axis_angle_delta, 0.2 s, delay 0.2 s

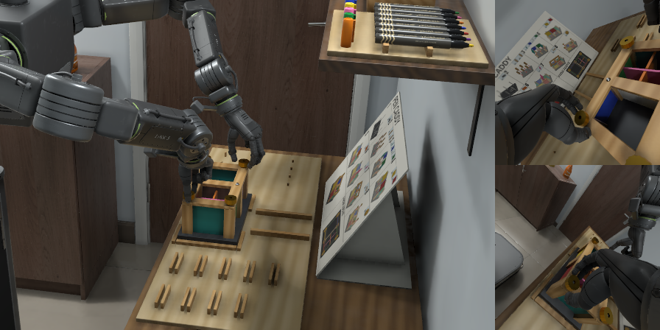R 444 -89 120, 0 -3 -100, -6 100 -3, 31, tips 12 18 104, 20 61 105, 6 61 105, -8 33 55, -19 33 49. L 532 92 120, -2 2 -100, -92 39 3, 32, tips 13 -17 104, 20 -62 105, 6 -61 105, -8 -34 56, -18 -33 50. Base. Camera 726 -1442 868, -11 89 -44, 99 14 4

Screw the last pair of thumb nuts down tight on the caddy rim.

right position: -0.1 0.2 -0.1; rotation: 0.03 0.02 1.00 39.9; gripper: 2.3; thumb: 0.1 0.4 0.0; index: 0.0 -0.4 0.0; middle: 0.0 -0.6 0.0; ring: 0.0 0.0 0.0; little: 0.1 0.0 0.2
left position: 0.3 -0.1 -0.1; rotation: 0.00 -0.03 1.00 38.6; gripper: 2.1; thumb: -0.1 -0.5 0.0; index: 0.0 0.6 0.0; middle: 0.0 0.6 0.0; ring: 0.0 0.0 0.0; little: 0.0 0.0 0.0
base: 0.0 0.0 0.0
